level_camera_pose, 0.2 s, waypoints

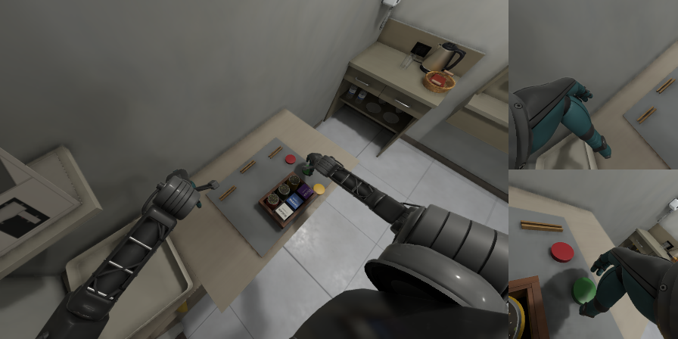R 298 867 481, 0 100 -1, 12 1 99, 71, tips 15 4 125, 24 89 125, 6 90 126, -10 40 66. L -210 571 228, 0 100 0, 55 0 -83, 96, tips 15 12 123, 21 -106 124, 4 -106 125, -13 -107 122. Base. Camera 927, 0 88 47, 100 0 0
R575717370500600499512501599071t500500500i500500500m500500500r500500500 L448643307500600500555500417096t500500500i500500500m500500500r500500500 B500500500

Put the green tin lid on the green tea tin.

R575720370500600500512500599071i500501500
